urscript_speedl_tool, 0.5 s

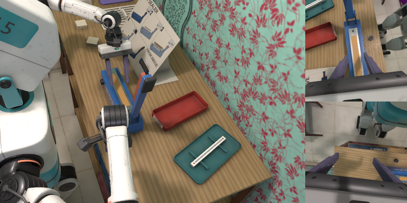R -35 822 415, 0 100 0, -36 0 93, 128. L -54 896 854, 15 93 -35, -92 0 -39, 58. Base. Camera 1028, 8 76 64, 100 -10 0

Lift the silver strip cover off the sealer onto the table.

speedl(in_tool([0.000, 0.000, 0.000, 0.00, 0.00, 0.00]), a=5) # right
rq_move(0) # right
speedl(in_tool([-0.025, 0.000, 0.058, 0.00, 0.00, 0.00]), a=5) # left
rq_move(147) # left
set_base([0.000, 0.000, 0.000])
